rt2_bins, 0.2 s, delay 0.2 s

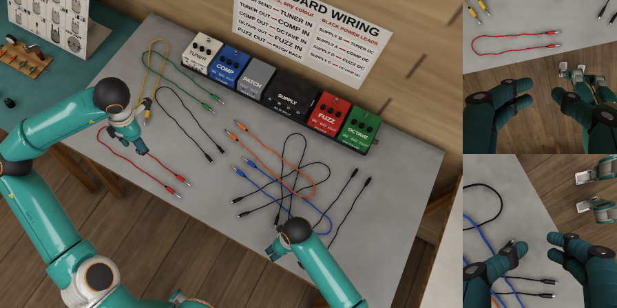R 460 -14 932, 1 0 -100, -98 21 -1, 23, tips 0 -23 145, 12 17 146, -12 17 146. L 326 433 1183, 0 1 -100, 0 -100 -1, 22, tips 0 23 145, 12 -16 146, -12 -16 146. Base. Camera 177 -17 2087, 31 26 -91, 70 -71 4

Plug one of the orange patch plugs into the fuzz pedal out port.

0 128 128 128 128 128 128 211 128 122 131 128 135 131 128 135 131 128 128 128 128 128 128 211 128 133 131 128 122 130 128 122 130 150 150 134
